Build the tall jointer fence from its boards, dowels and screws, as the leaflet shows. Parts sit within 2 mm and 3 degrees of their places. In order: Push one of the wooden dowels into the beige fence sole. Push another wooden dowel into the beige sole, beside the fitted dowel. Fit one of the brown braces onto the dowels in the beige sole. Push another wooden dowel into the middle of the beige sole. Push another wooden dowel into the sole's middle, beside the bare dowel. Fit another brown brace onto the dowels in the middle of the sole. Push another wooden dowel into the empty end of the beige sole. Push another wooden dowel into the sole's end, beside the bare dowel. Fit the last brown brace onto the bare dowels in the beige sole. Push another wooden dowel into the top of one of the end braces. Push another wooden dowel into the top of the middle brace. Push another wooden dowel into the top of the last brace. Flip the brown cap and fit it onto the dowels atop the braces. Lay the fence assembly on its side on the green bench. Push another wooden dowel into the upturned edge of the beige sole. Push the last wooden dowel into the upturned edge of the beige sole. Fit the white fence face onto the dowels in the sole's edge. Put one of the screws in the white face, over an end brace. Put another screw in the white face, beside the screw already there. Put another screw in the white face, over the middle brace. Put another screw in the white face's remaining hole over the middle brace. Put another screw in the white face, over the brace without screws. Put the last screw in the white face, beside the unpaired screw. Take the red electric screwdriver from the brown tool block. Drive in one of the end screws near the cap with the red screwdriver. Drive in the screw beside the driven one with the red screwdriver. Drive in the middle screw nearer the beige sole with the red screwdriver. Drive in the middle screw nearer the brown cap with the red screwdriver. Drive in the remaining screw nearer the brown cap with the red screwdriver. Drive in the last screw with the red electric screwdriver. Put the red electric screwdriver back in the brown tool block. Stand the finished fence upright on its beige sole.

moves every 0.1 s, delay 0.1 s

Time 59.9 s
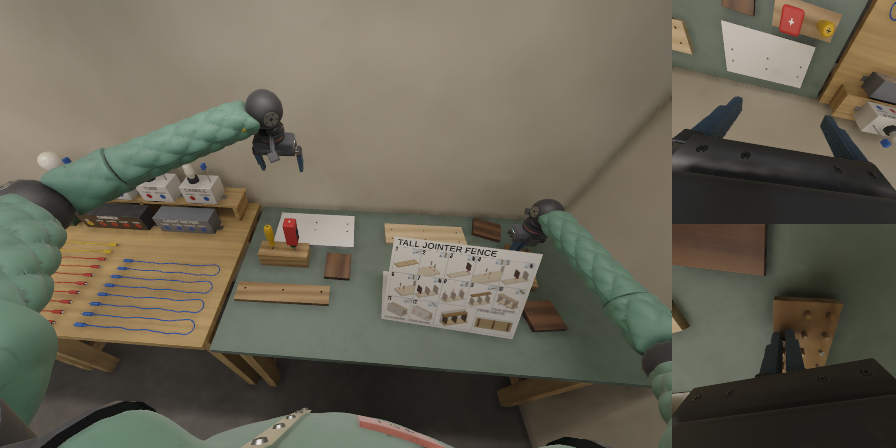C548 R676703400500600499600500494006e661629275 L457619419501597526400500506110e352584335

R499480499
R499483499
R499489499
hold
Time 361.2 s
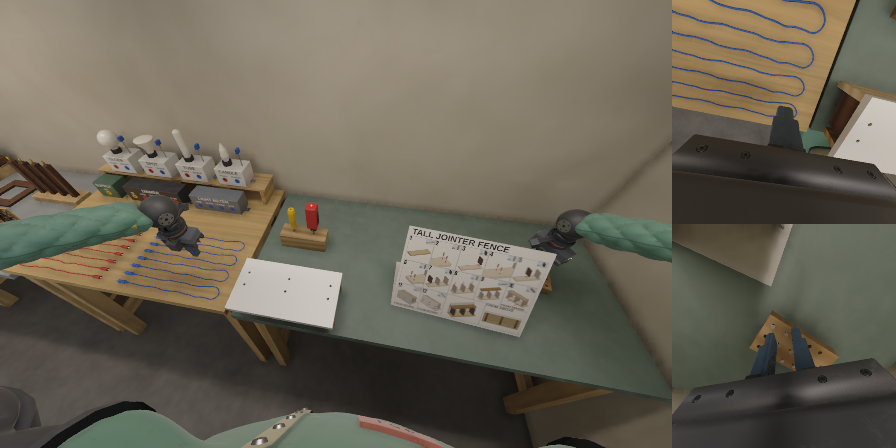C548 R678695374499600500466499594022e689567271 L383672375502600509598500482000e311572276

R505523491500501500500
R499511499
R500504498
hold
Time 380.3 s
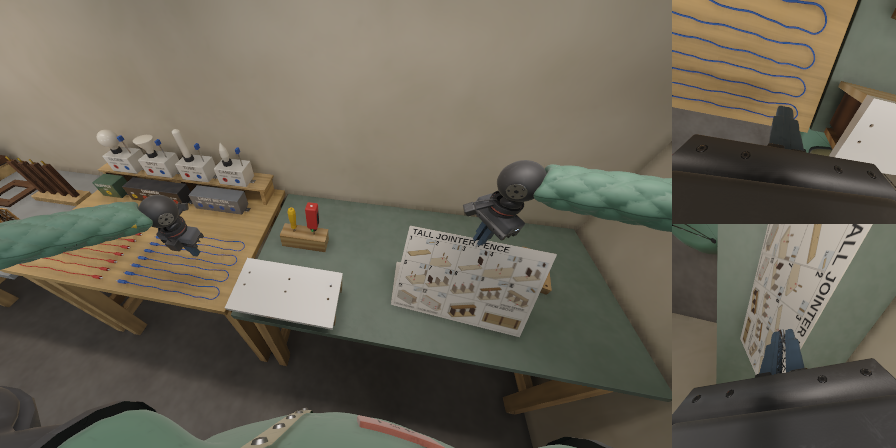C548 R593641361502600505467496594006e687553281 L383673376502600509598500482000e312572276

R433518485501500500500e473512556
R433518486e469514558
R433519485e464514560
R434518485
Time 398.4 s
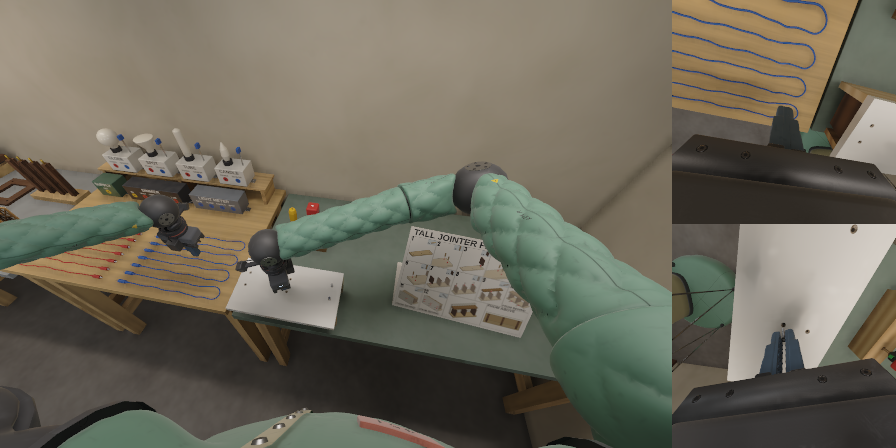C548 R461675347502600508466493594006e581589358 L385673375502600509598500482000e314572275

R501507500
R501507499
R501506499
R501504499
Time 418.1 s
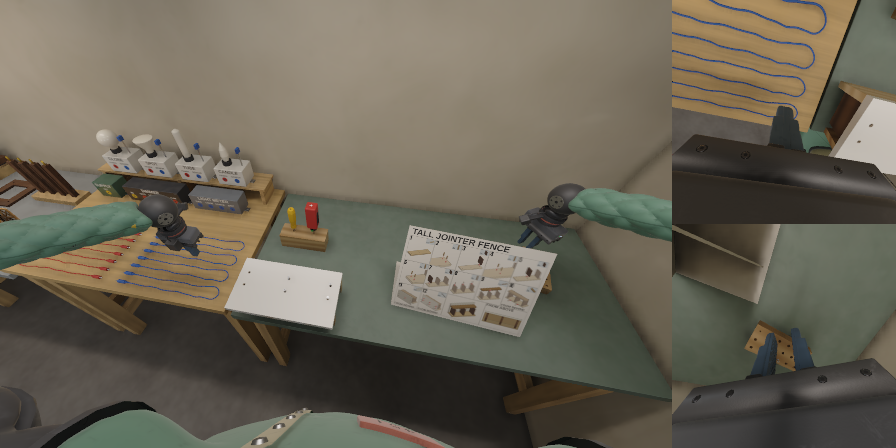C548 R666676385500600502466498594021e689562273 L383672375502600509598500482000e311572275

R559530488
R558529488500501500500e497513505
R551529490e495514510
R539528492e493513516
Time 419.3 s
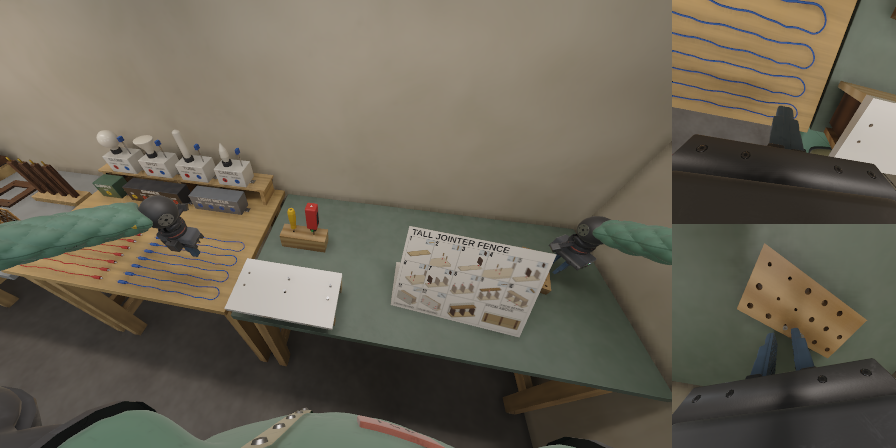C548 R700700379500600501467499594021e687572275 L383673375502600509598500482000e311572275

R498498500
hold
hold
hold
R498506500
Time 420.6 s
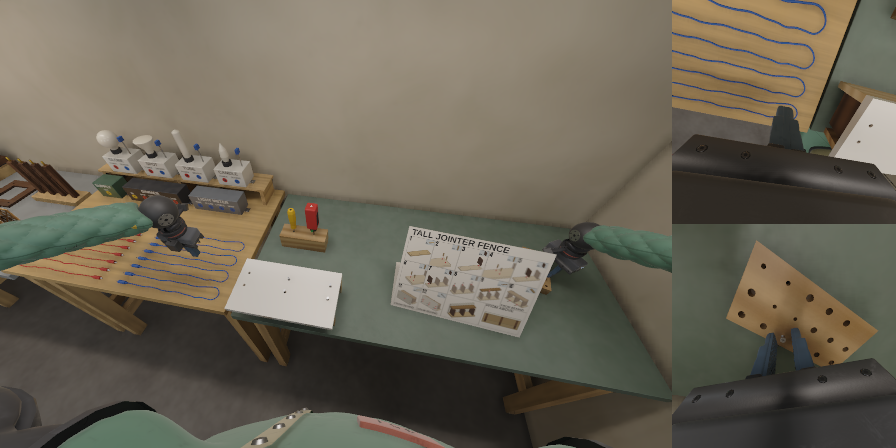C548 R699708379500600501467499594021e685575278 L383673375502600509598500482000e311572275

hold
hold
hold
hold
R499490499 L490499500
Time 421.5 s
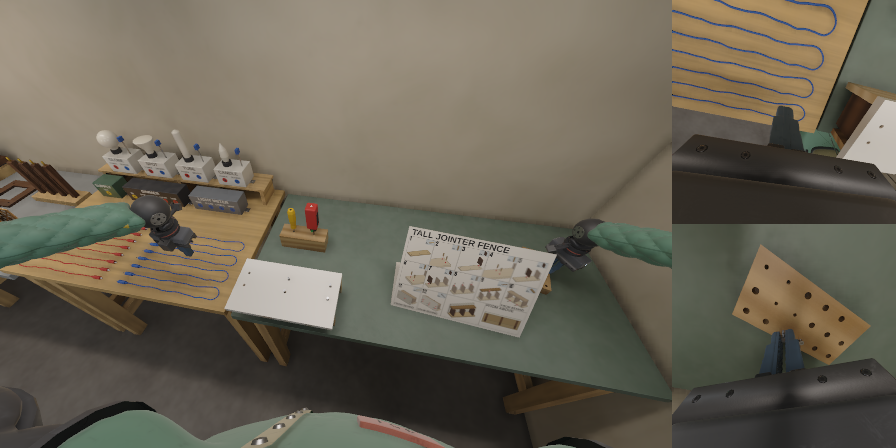C548 R699703379500600501467499594006e686573276 L375673376502600509598500482000e310570272

R495478499 L458499502
R484479501e501492502 L466499502
R471479505e499491507 L476499501
R458477507 L488499500
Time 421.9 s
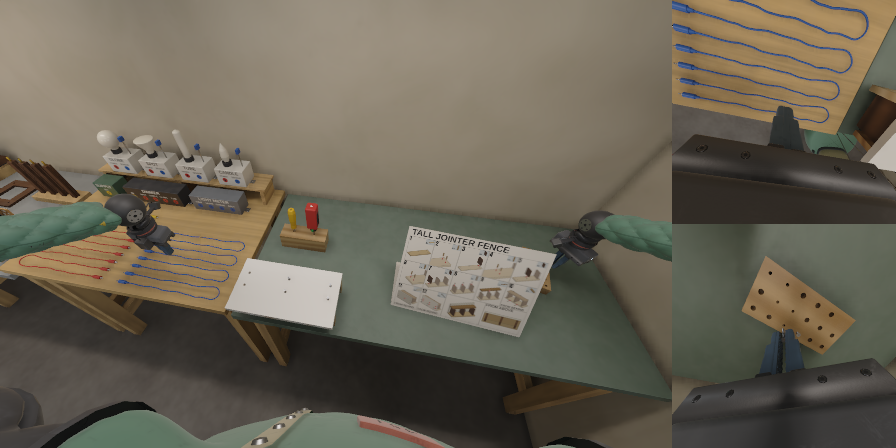C548 R696693380500600501467499594006e688569273 L359672377502600509598500482000e308566267

R448474509
R441474509
R438471510501500500500e496493514
R438471510e494492519
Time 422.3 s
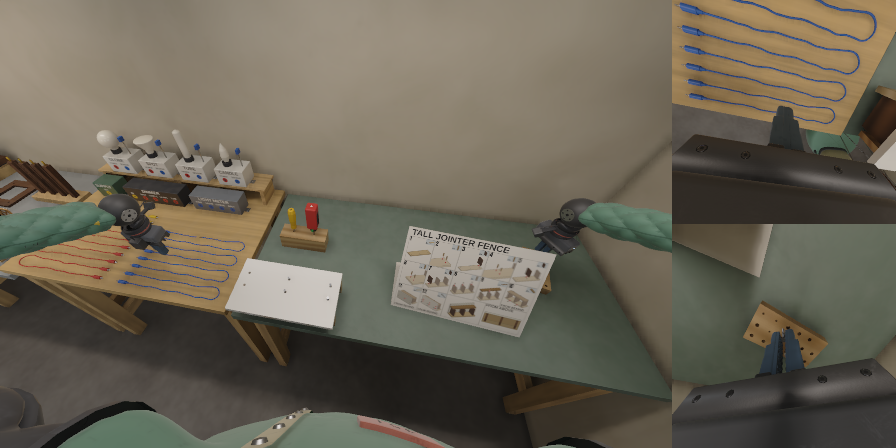C548 R675684383501600501467499594006e688565273 L356673377502600509598500482000e308566266

R436470511
R437471510
R439472510
R437470511501499501500e488494530
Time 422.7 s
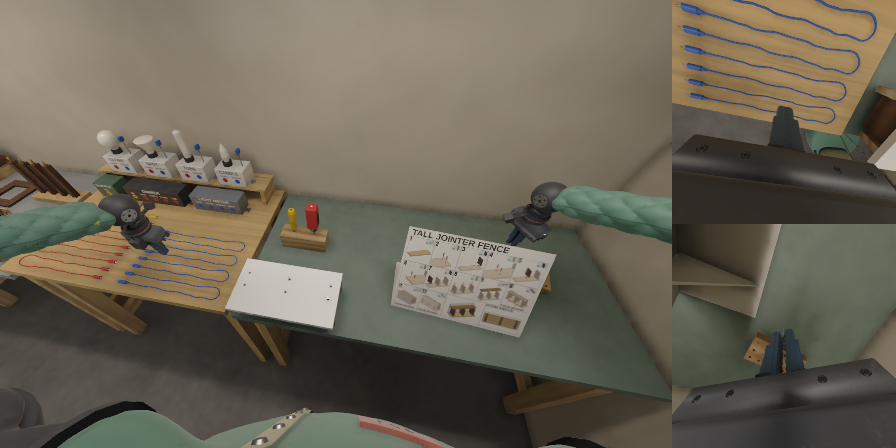C548 R650673388501600502467499594006e687562279 L356673377502600509598500482000e309566266

R437471510e487492531
R438470510501500500500e485494533
R438470510e483495535
R437471510e480496538
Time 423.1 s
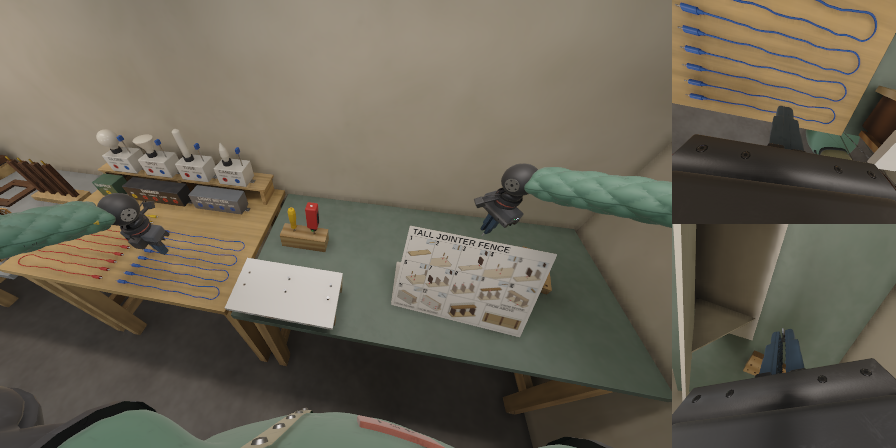C548 R620658393501600503467497594006e681558292 L356673377502600509598500482000e309565266

R437471510e477493541
R439471510 Le502503507
R439472510501500500500
R438473509
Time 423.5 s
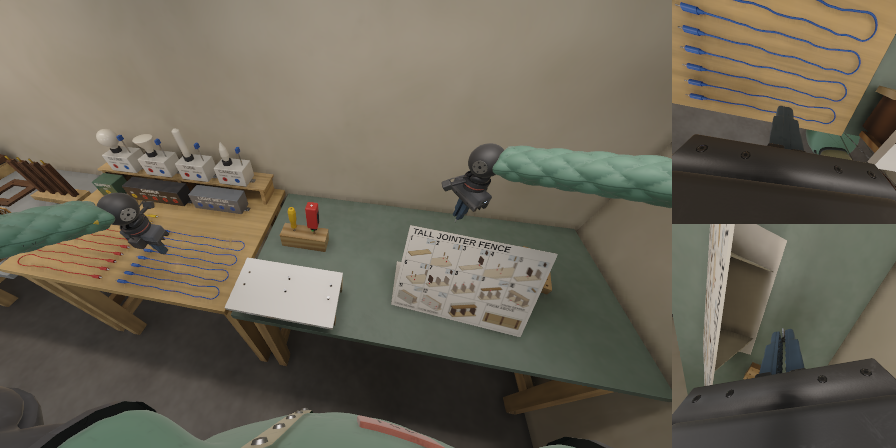C548 R597648397501600503467498594006e675554303 L356672377502600508598500482000e309565266

R440478505
R461486502
R487494500
R502499499
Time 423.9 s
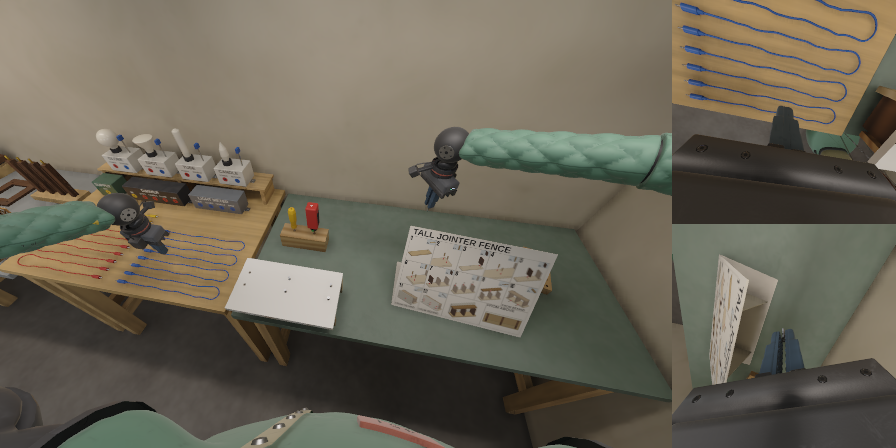C548 R574639400502600504467497594006e666553315 L356673377502600509598500482000e309565265

hold
hold
hold
R501499499
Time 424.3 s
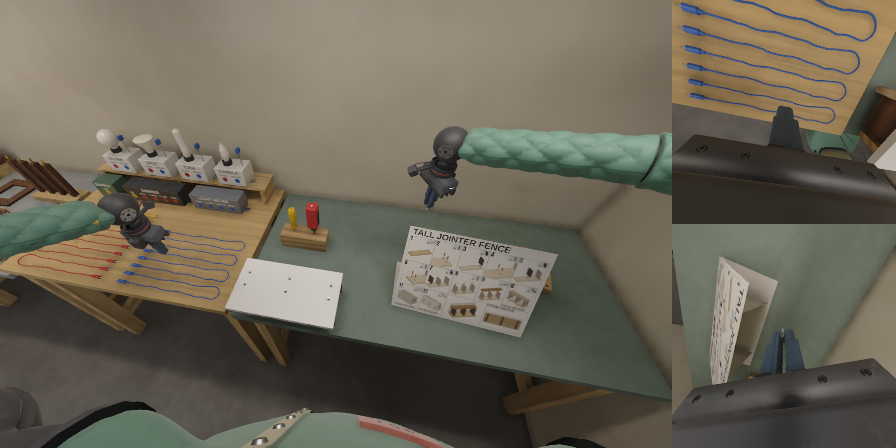C548 R574639400501600504467497594006e666553316 L356672377502600509598500482000e309565265

R502500499 L501499500
hold
hold
hold
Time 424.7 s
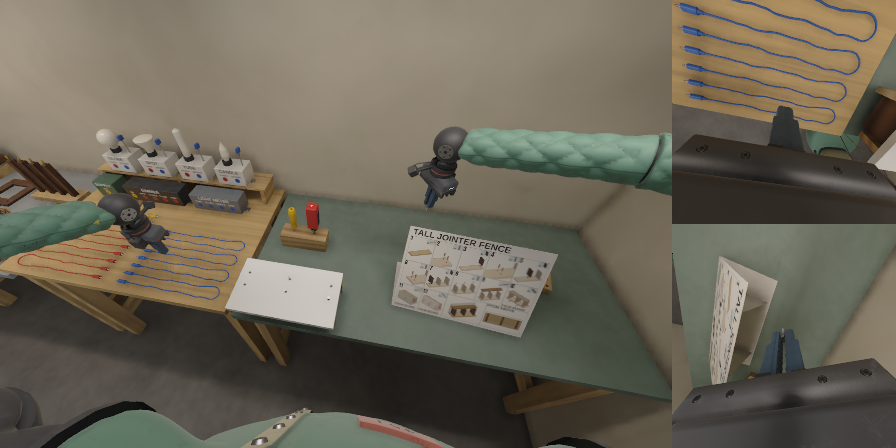C548 R575640400501600504467497594006e666553315 L356673377502600509598500482000e309565266

R474494498e482497521
R446491497501500500500e468496536
R430492495e458499543
R429498492e459505540
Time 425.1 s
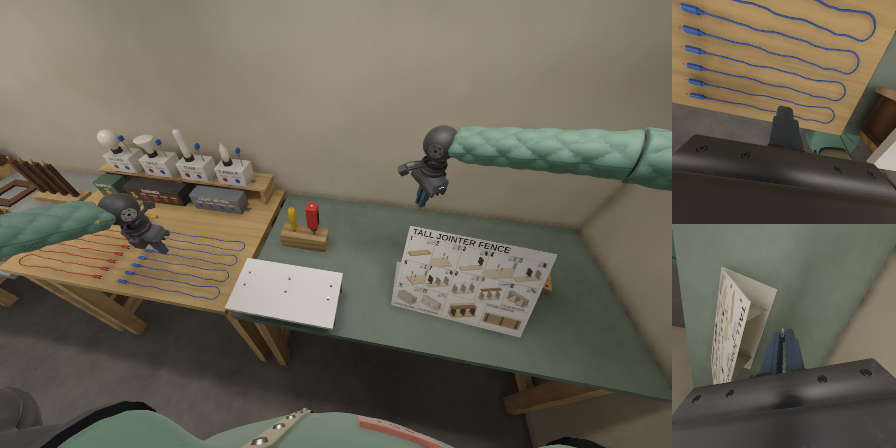C548 R564638400501600504467496594006e660552322 L356672377502600509598500482000e308565266

R432503488e457508538
R434509483e456510536
R438511481501500501500
R439515480
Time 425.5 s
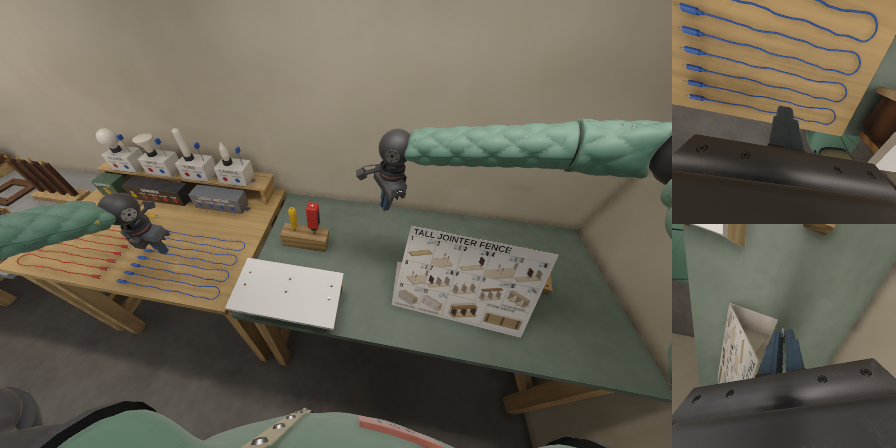C548 R533640394502600505467496594006e641554339 L357673377502600509598500482000e310565265

R436517479501500500500e449517532
R435515480501500500500e445516531
R435516480e442515529
R436516480
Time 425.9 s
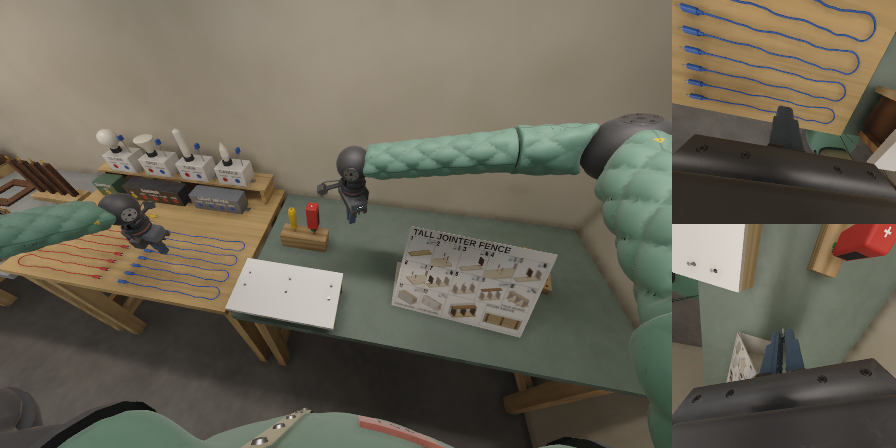C548 R509647388502600506467495594006e625559349 L357673377502600509598500482000e309565266

R438515480501500500500
R438516479
R437516479501500501500e436518517
R436516479
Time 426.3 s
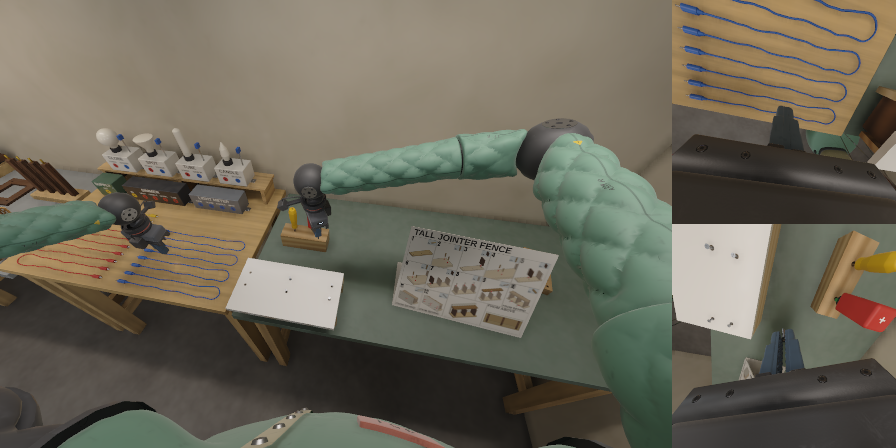C548 R483654379502600506467495594006e603566357 L357673377502600509598500482000e310565265

R438515480
R438516480501500500500
R437516480e432521503
R438515480e432518500
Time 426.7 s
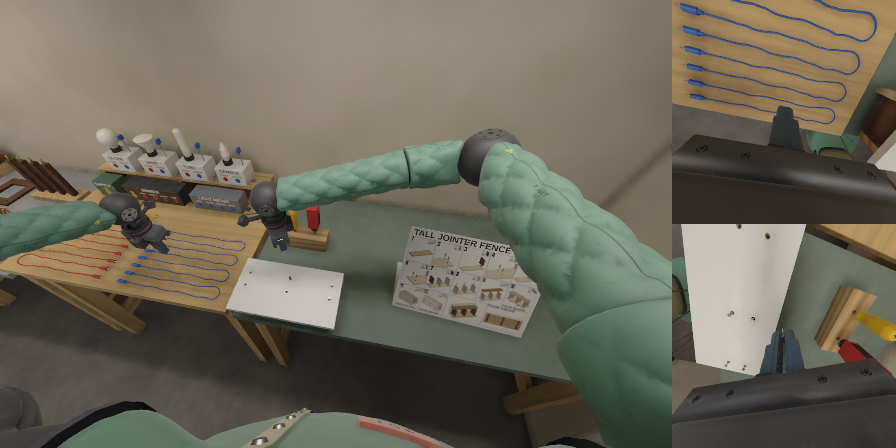C548 R453662370502600507467494594006e571575362 L358673377502600509598500482000e310565265

R444515481e438517497
R454515485501500501500
R472516492
R488517496
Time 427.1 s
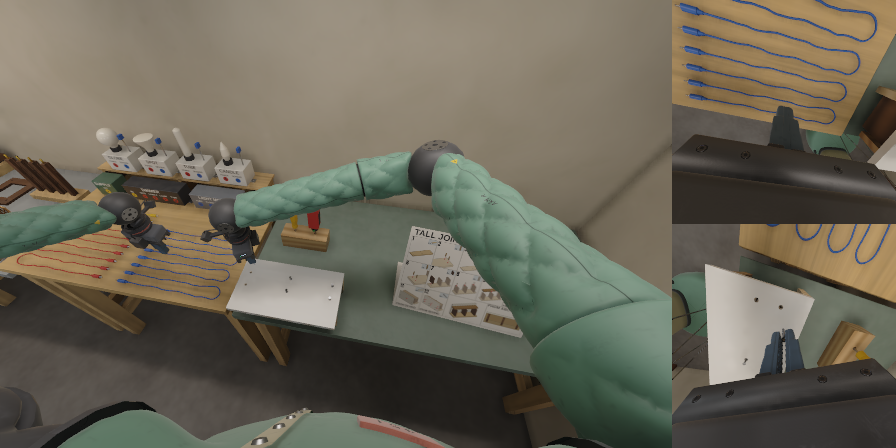C548 R431669364502600508467493594006e552581361 L358673377502600509598500482000e311565265

R498510499
R501503499
R501499499
hold
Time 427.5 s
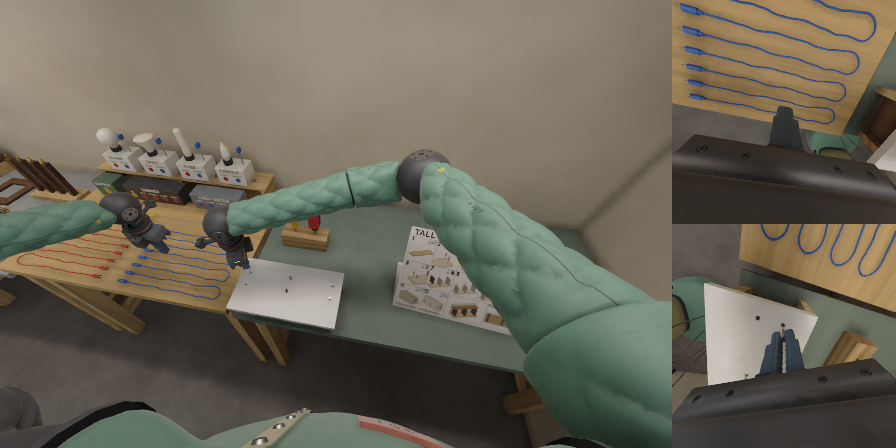C548 R429673364501600508467493594006e550583360 L358672377502600509598500482000e311565266

hold
hold
hold
R501498498
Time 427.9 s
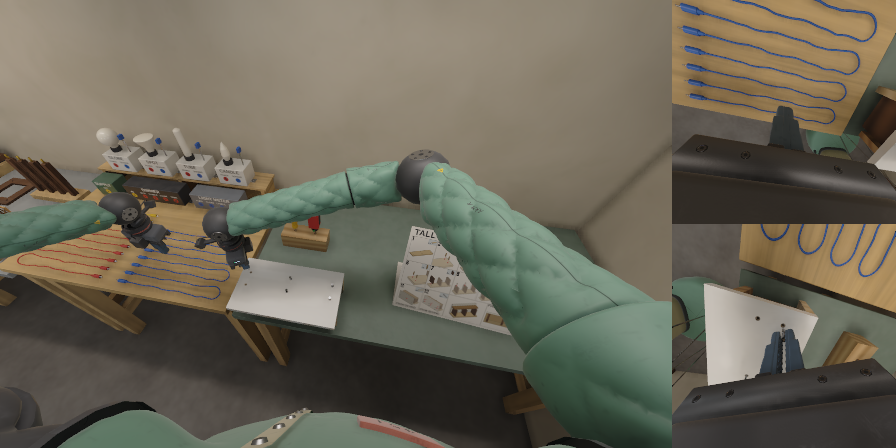C548 R429673364501600508467493594006e550583360 L358673377502600509598500482000e311565266

hold
hold
R501498499
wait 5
R502503499501500500500
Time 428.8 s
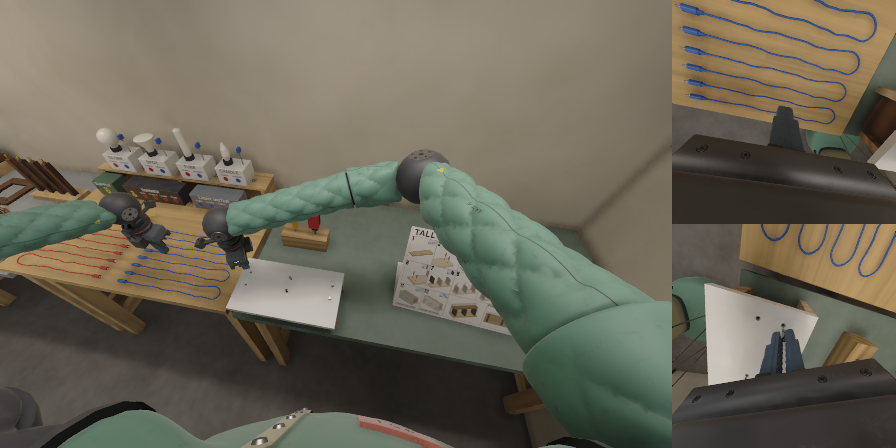C548 R429673364501600508467493594006e550583360 L358673377502600509598500482000e311565266

R502507499
R502508499
R501507499
R501507500
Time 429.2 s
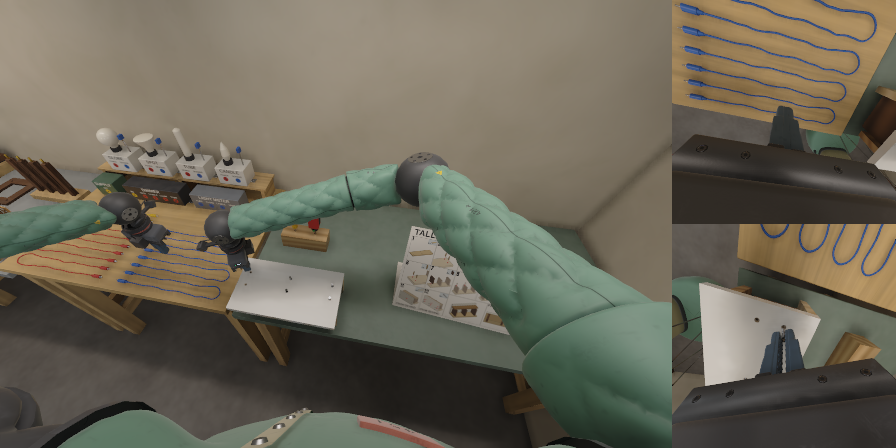C548 R429676364502600509467492594006e550584360 L358673377502600509598500482000e311565266

R501506500
R501503500
R501500499
hold
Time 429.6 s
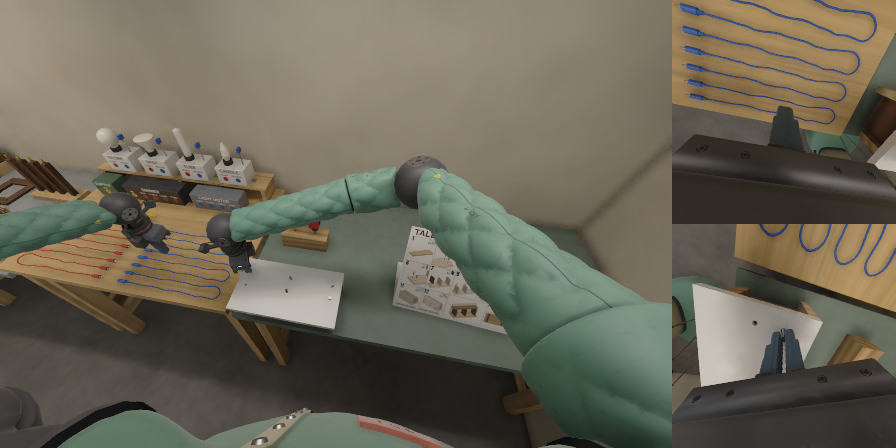C548 R429679364502600509467492594006e550586359 L358673377502600509598500482000e311565266

hold
R501503499
R501507499500500500512
R501506499
hold
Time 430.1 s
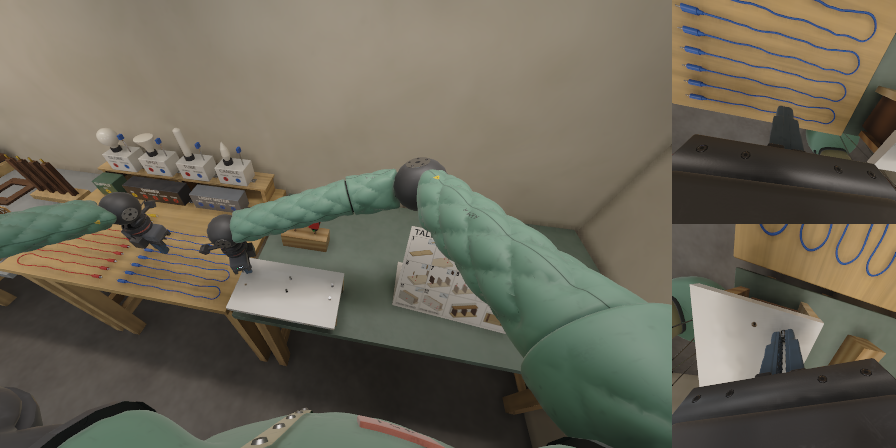C548 R429681364502600509467492594006e549588359 L358673377502600509598500482000e311565266

hold
hold
R502498499
hold
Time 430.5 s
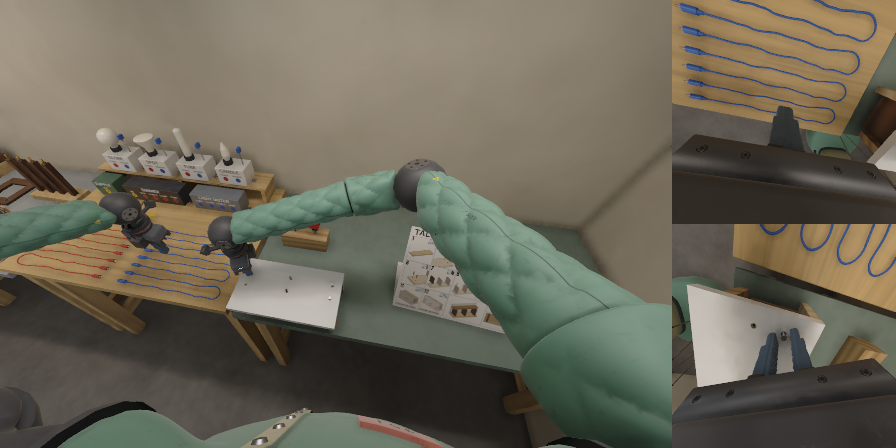C548 R429681364502600509467492594018e549588359 L358673377502600509598500482000e311565266

hold
hold
R501487498e493493501
R504477498
R520474503
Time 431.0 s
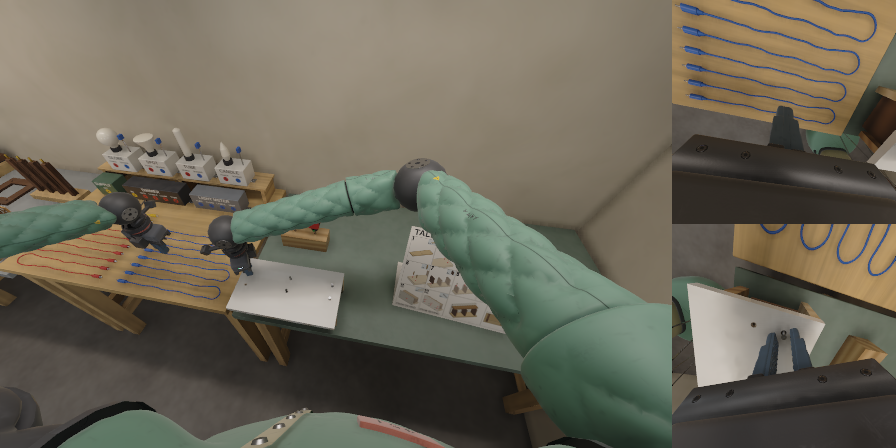C548 R429680364502600509467492594018e550586359 L358673377502600509598500482000e311565265

R540479510
R557483517
R565487520e554488502
R568489520499500500500e556488499
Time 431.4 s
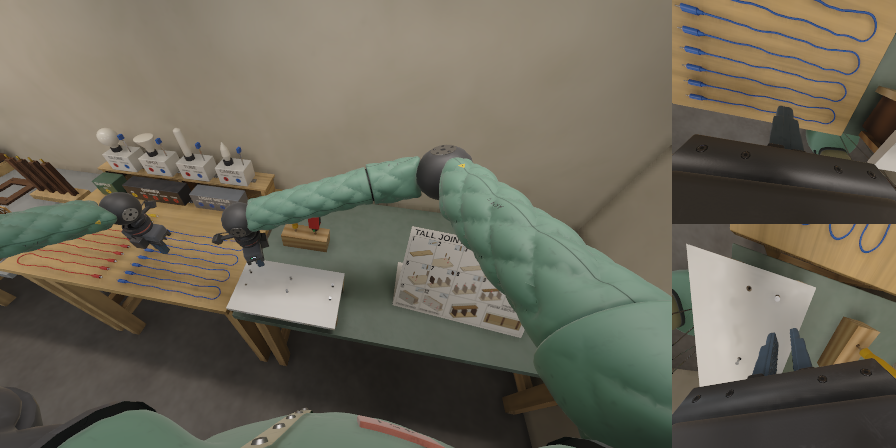C548 R444671368501600509467492594018e565580361 L359673377502600509598500482000e311565266

R568489520499500499503e556488496
R568489520499500499500e556488493
R566489519499500500500e555488490
R566489520e553487488
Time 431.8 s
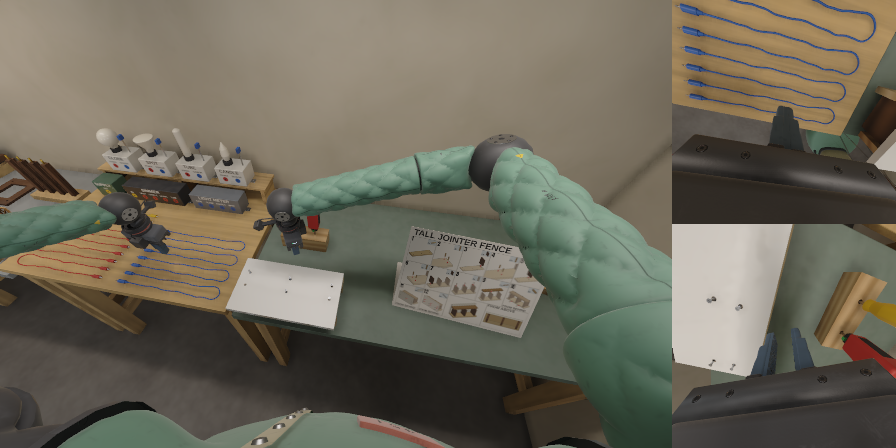C548 R474667378502600508467493594021e597572358 L358673377502600509598500482000e310565265

R567488521
R568489521
R568489520499500500500
R569488520e545488480
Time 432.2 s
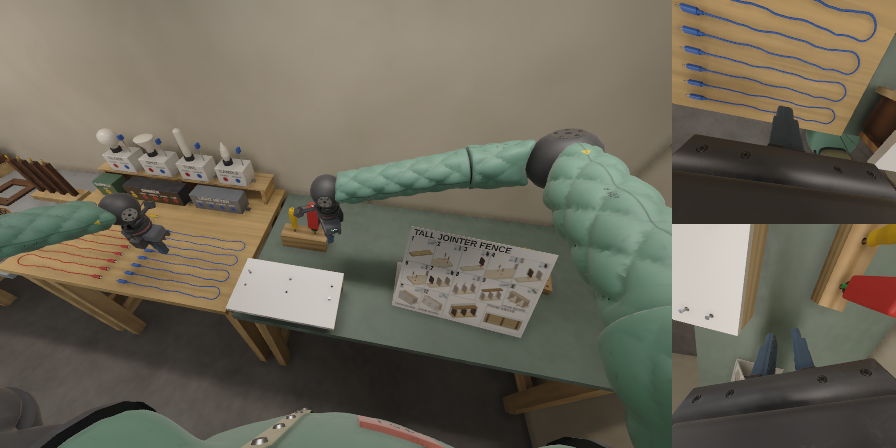C548 R498663386501600507467493594021e615568353 L357673377502600509598500482000e310565265

R567488520499500500500e542487479
R567488520e539489478
R567489520e538493476
R570491518e536495475
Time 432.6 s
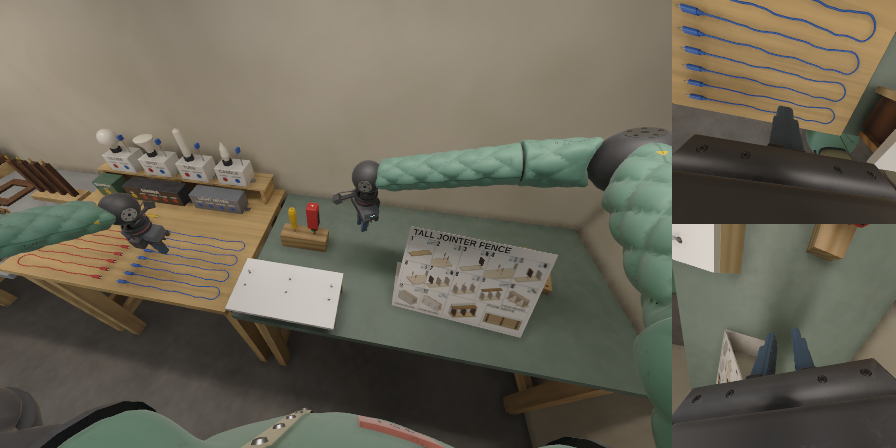C548 R529658396501600506467495594021e640561339 L357673377502600509598500482000e309565265

R569494515499500500500e533496475
R569497512e530497475
R571500509e530500473
R572504505e529501472
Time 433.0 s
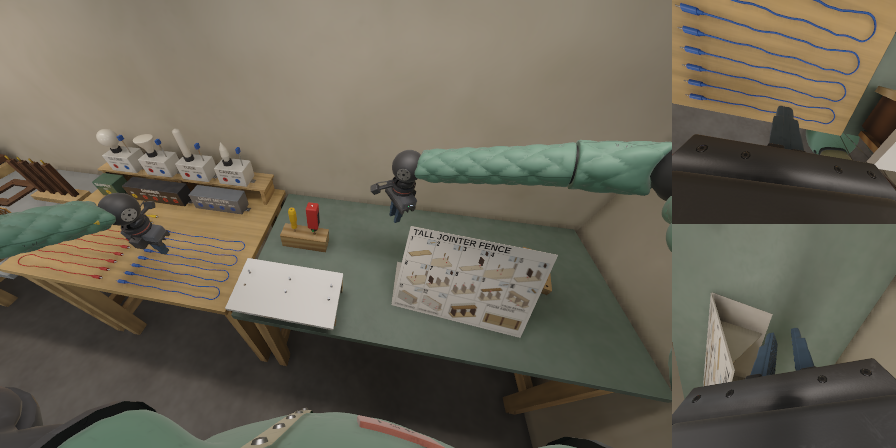C548 R558657402501600505467496594021e656559326 L357673377502600509598500482000e309565266

R571507500499500500500e527502472
R571509496e526502471
R569513493
R569516491
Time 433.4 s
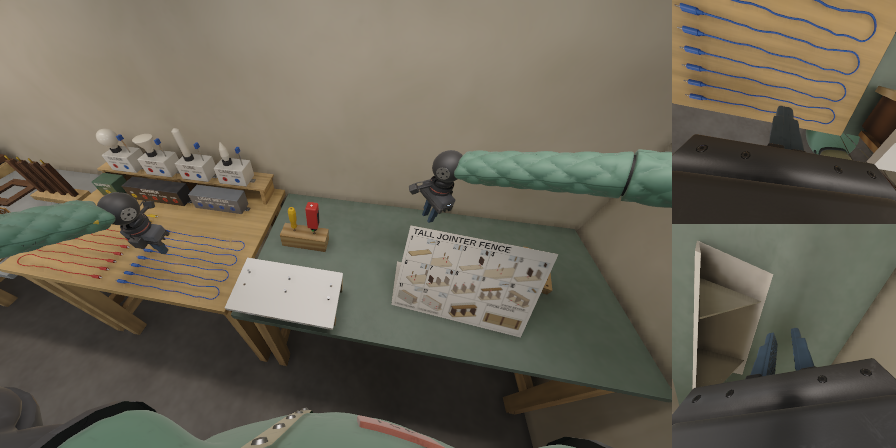C548 R584659403500600504467496594021e666558315 L356672377502600509598500482000e309565265

R569518489e520507471
R569519488499500500500e518505472
R567518489e514506476
R568519489e513506477
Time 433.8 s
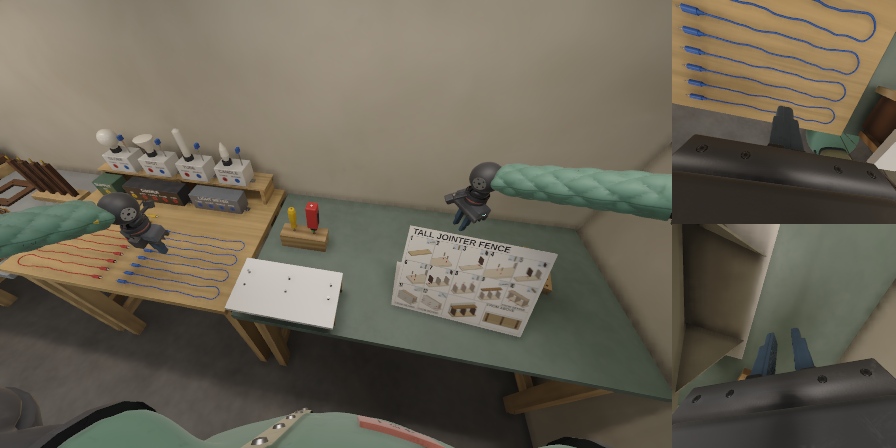C548 R612667400500600503467497594021e676560301 L356672377502600509598500482000e309565266

R568517489e511506479
R569518488e510506480
R569517488499500500500
R567517489
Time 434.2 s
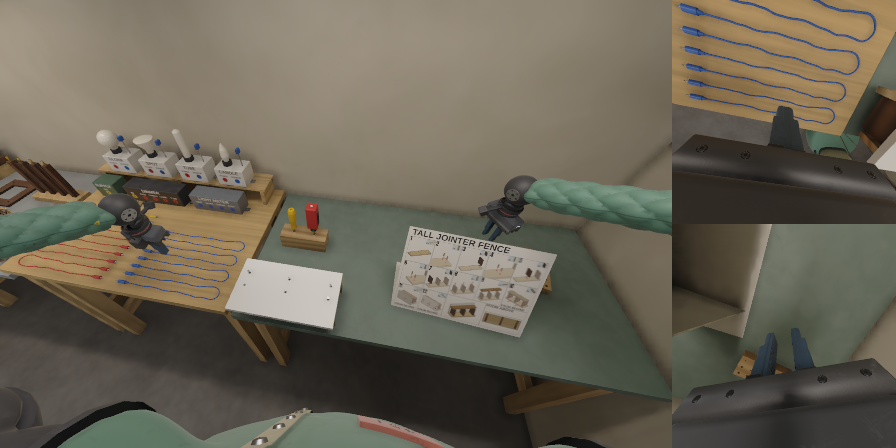C548 R640675395500600503466498594021e683562288 L356673377502600509598500482000e309565266

R567517489
R567518489e502507494
R569519488e501507496
R566517489500500499500e499509500
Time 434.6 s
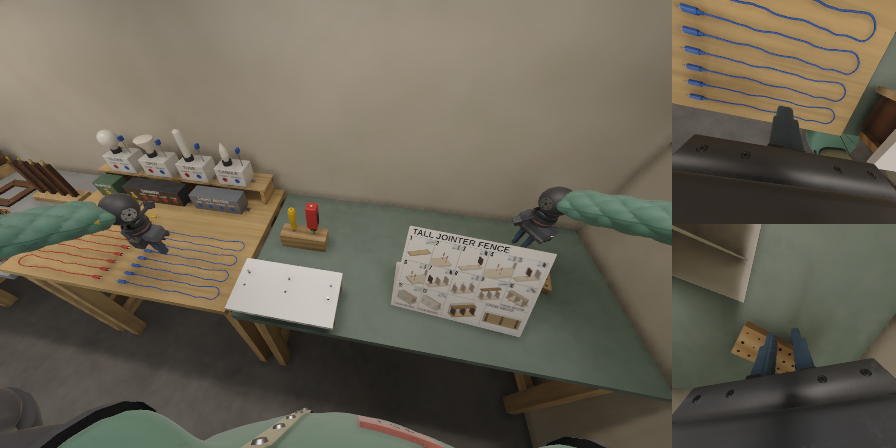C548 R669683391500600501466499594021e686565281 L356673377502600509598500482000e308565266

R566517488499500499500e497511504
R558518490
R546521492500500500500
R528523495
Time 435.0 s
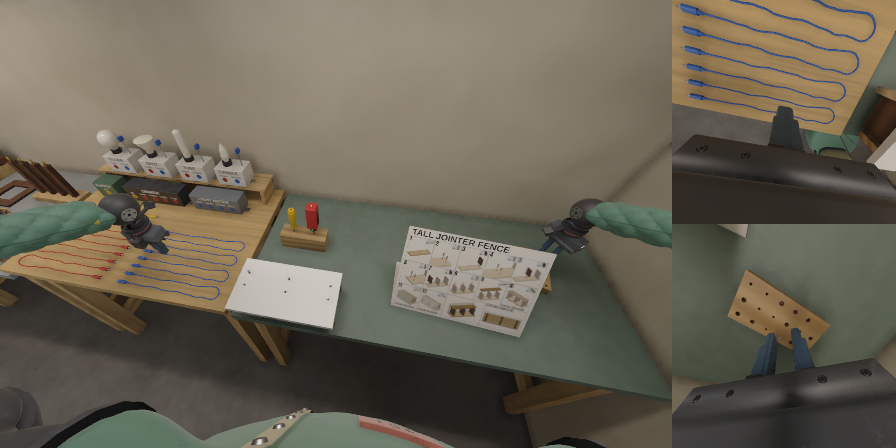C548 R695691387500600501466500594021e686568279 L356673377502600509598500482000e308565266

R511520498
R501512499
hold
hold
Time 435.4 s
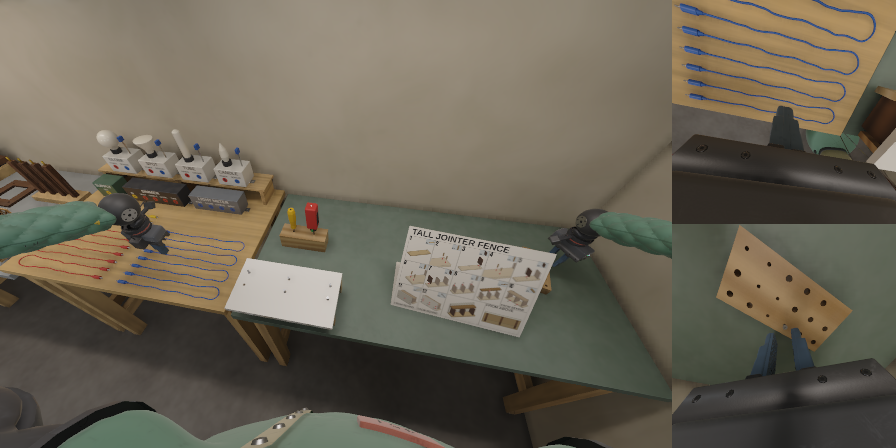C548 R703700386500600500466500594021e684574282 L356673377502600509598500482000e308565266

hold
hold
hold
R499499500
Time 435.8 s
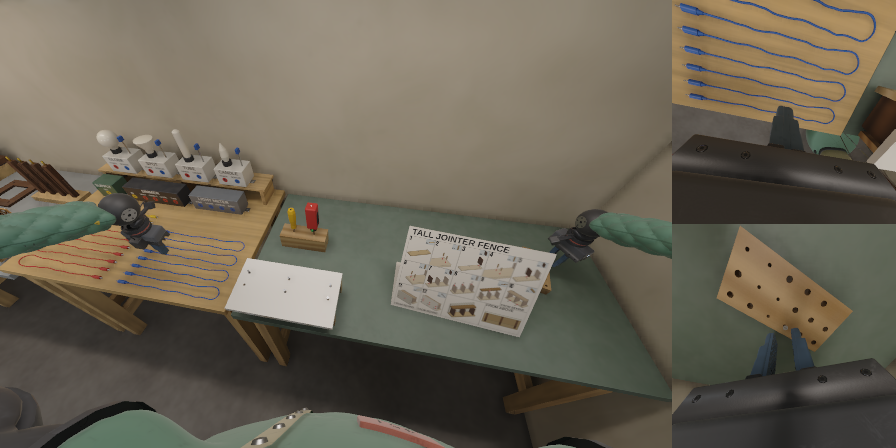C548 R703700386500600501466499594021e684574282 L356673377502600509598500482000e308565266

R499499501
R499498500
hold
hold
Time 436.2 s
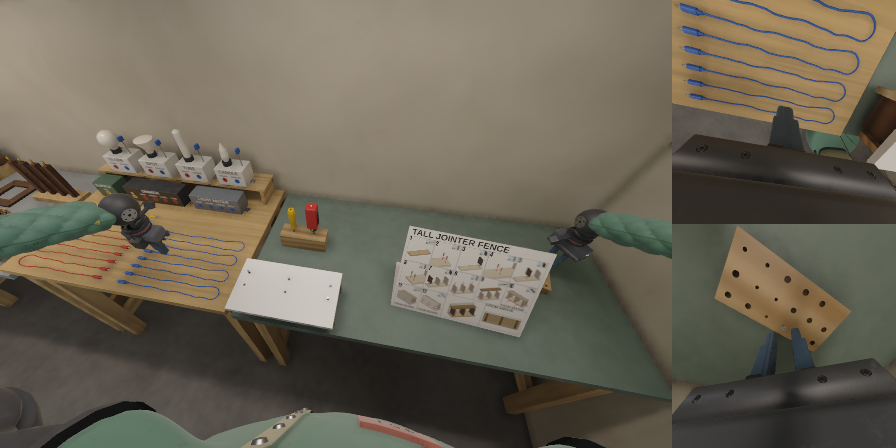C548 R702700386500600501466500594021e684574282 L356673377502600509598500482000e308565266

hold
R499504499
R499510499
R499512499
R499511499
